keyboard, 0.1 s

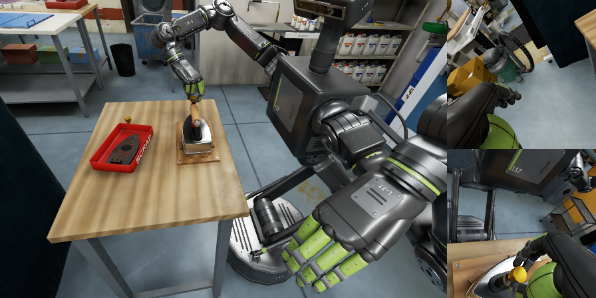R -89 393 747, 1 100 1, 85 0 -53, 18, tips 15 31 124, 24 64 125, 6 64 125, -10 43 56, -22 42 51. L 164 307 154, -1 100 0, 89 1 45, 96, tips 15 12 123, 21 -106 124, 4 -106 125, -13 -107 122, -28 -104 102. Base. Camera 1406, 4 65 76, 100 -6 0

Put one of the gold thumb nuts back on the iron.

R> d1 e12 x15
